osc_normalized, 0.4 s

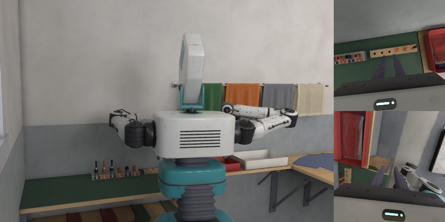R 327 -268 170, 14 -2 -99, -97 -22 -13, 34. L 552 27 103, 37 6 -93, 14 -99 0, 25. Base. Camera -1199 391 609, 97 -22 -13, -22 -98 2

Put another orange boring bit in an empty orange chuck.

[0.000, 0.000, 0.000, 0.000, 0.000, 0.000, 0.47, 0.043, -0.176, -0.015, 0.000, 0.000, 0.000, 0.60, 0.000, 0.000, 0.000]
